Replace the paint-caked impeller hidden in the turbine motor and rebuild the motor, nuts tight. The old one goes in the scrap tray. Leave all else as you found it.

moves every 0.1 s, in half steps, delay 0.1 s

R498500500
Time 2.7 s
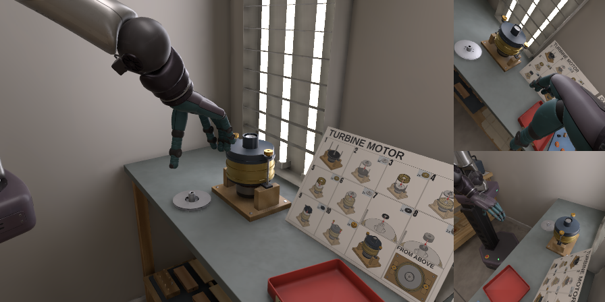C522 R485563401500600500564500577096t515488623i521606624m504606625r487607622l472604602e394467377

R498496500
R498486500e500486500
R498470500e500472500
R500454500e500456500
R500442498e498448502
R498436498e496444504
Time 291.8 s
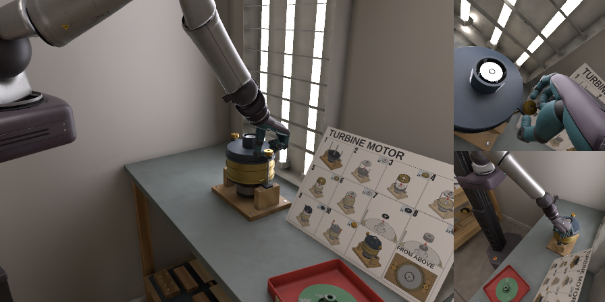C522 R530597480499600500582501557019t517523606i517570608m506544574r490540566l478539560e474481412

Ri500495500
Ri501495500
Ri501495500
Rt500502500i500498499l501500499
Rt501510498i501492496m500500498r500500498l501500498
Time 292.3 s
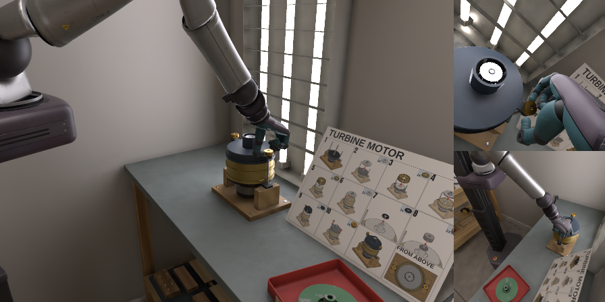C522 R531597480499600500582501557019t516519606i518563608m506544574r490540566l478539560e474481413

Rt502518495i503485491m500500497r500500497l501500497
R496498498t502522492i504481487m500500497r500500497
Rt502518493i504481487m500500497r500500497l500500497
R494498500500508500500t502521491i504477486m500500497r500500497
R494498500500522500500m500500497r500500497l500500498
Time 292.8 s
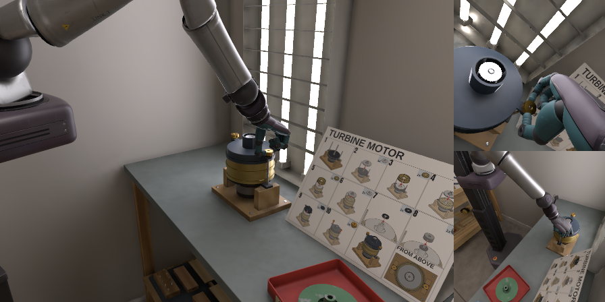C522 R531597479499600500583501557011t517527606i519563608m506544571r490540562l479539556e474481412

R496500498500536500500i505476484m500500497r500500497l501501498
R496500498500544498500m500500497l501501498e506516498
R496500498500548498500m500500497r500501497l500501498
R496500500500548498500
R496500500500548500500m500500497l500500498
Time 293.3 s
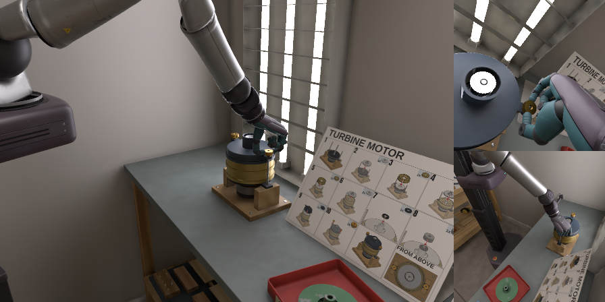C522 R530597479500600500594500533011t517528607i518563609m506544566r490540558l479541553e474483412

R496500500500548500500
R496500500500548500500m500501498r499501499l500501499
R494500500500548500500
R494500500500548500500e503514530
R494500500500548500500r500501499l500501499
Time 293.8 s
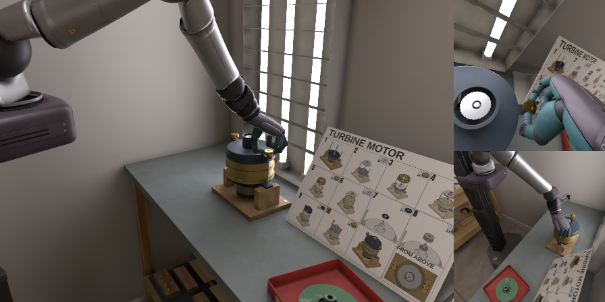C522 R530597479500600500600500500011t516528607i518563609m506545563r490542557l478541551e475484418

R494500500500542500500
R496500500498532500500
R496500500498524500500
R496502500500520500500
R496502500500518500500
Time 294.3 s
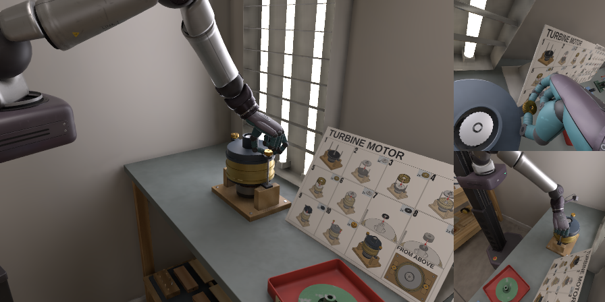C522 R530597479500600500597500475011t515528607i518563609m506545563r490542556l478542551e475486423

R496502500500516500500
R494502500500516500500
R494502500500518500500
R494500500500518502500
R494500500500518502500
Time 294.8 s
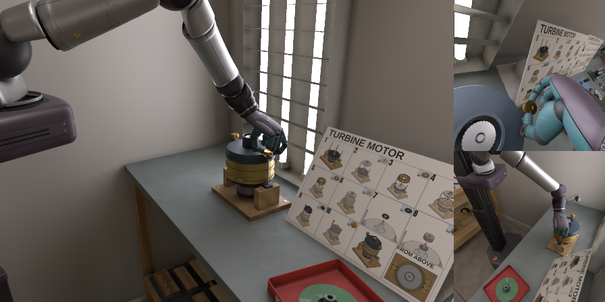C522 R530597479500600500593500464011t515528607i518563609m506545563r490542556l478542551e475487425

R494502500500516500500
R494502500500516500500
R494502500500516500500
R494502500500518500500
R494502500500518500500
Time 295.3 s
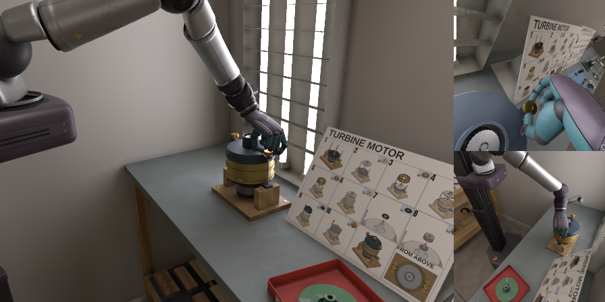C522 R530597479500600500589500454011t514528607i518563609m506545563r490542556l478542551e475488427

R494502500500518502500
R494502500500516502500
R494502500500516502500
R494502500500514500500
hold
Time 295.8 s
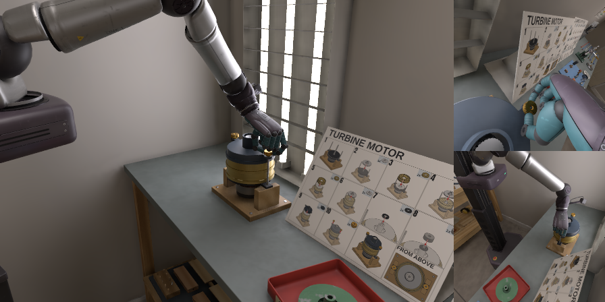C522 R530597479500600500583500445011t513528607i518563609m506545563r490542556l478542551e475490430

hold
R498498500500498500500t507519490r500501500
hold
hold
hold
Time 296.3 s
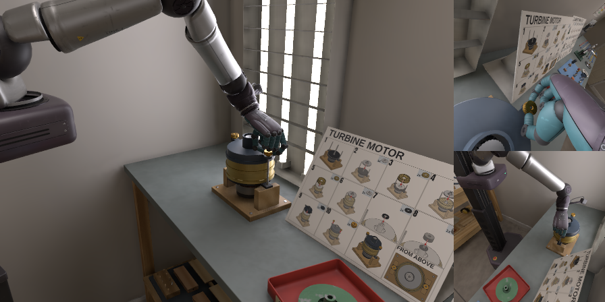C522 R530597479500600500583500444011t513528607i518563609m506545563r490543556l478542551e475490430

hold
Rt504510496i502486493
R498496500t500501500i500499500
Rt500498500i500502500
R498492498t499495500i500504500
R498476498500500500500t500490500i499512498m500499503r500499502l500499501
R498458500500496500500t500488500i499514498m500500506r500500504l501497503
R494444504500482500500t503494499i499508498m500500506r500499504l501498506
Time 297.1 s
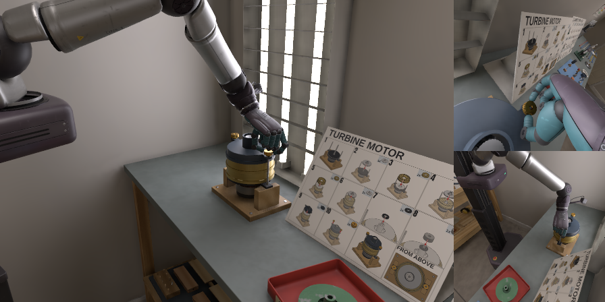C522 R530596480500600500583500444018t513523607i517568609m506544564r490543556l478542551e475489430

R490442510500468500500t503499499m500500506r500497504l500499504
R483446521500458500500i500498500m500499505r500497504l500499503
R479454531500454500500m500499504r500499504l500500502
R475464541500454500500m500500503r500501504
R473472545500454500500r500500502l501500502
